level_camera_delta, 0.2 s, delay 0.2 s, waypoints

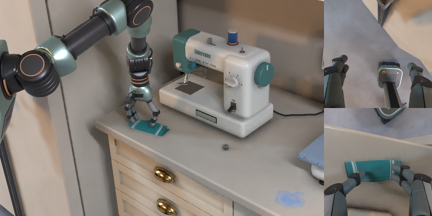R -129 982 1629, 0 100 0, -86 0 52, 57, tips 0 -38 146, 12 37 147, -12 37 147. L -839 991 1838, 0 100 0, 100 0 0, 126, tips 0 75 145, 12 -74 147, -12 -74 147. Camera 1015, -3 50 87, 100 7 0

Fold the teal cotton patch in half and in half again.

R501514500501500500501t500500500i500500500m500501500 L499500500500500500500
